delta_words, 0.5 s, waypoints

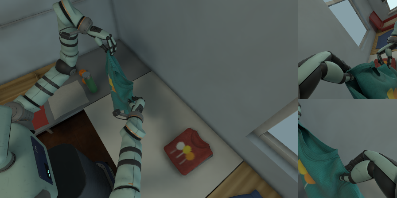R -97 595 400, -53 51 68, 75 -10 65, 0, tips 12 32 106, 17 42 105, 5 41 106. L -171 430 523, 24 95 -18, -96 26 11, 0, tips 11 -35 105, 17 -44 106, 3 -44 106. Base. Camera 980, -2 83 56, 100 3 0

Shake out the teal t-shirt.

R right 12 up 48 near 23 tipnear 10 cw 8 tipright 13t502521492i499488495m500494497 L left 17 down 11 away 20 tipnear 4 ccw 16t503481492i499512495m501508496 B500500500
